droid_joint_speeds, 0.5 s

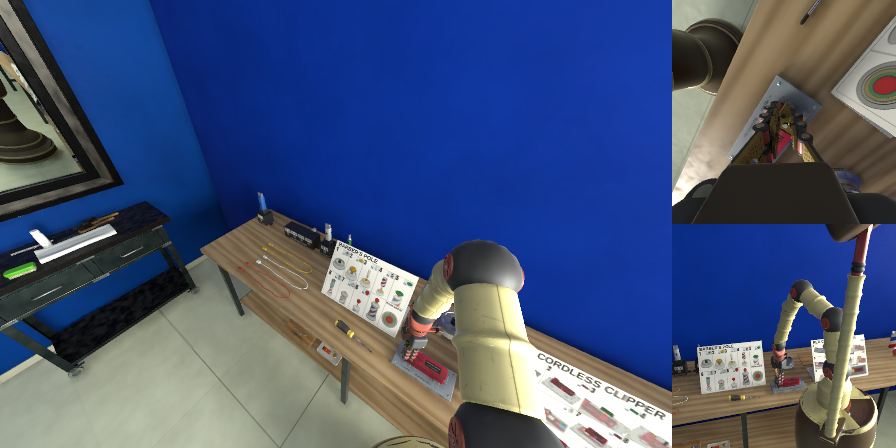R joints 23 14 48 99 0 19 -105, 444 -174 70, 0 0 -100, 99 -14 0, 14. Torso joints 306. Base. Camera 63 176 1014, 80 -13 -59, -16 -99 0

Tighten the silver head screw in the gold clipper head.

[0.02, -0.01, 0.00, 0.02, 0.01, -0.01, -2.01, 0.89, 0.000, 0.000, 0.000, 0.000]
